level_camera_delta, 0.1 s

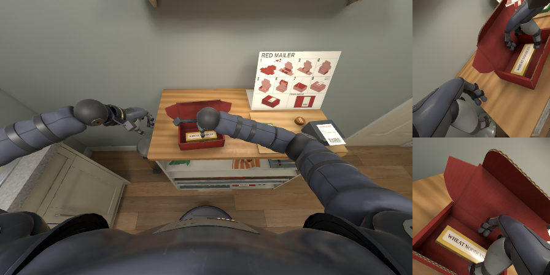R -20 529 389, -1 100 0, -10 0 100, 63, tips 15 8 124, 24 86 125, 6 86 125, -10 41 65, -22 39 59. L -256 474 350, 0 100 0, -41 0 -91, 26, tips 15 -26 125, 24 -67 125, 6 -68 125, -10 -40 66, -22 -39 60. Base. Head 0 57. Camera 1496, 0 84 54, 100 0 0

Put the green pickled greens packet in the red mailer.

R531482498500501499501t500500500i500500500m500500500r500499501l501500500 L500500500t499500500i500500500m500501500r500500500l500500500 B500500500
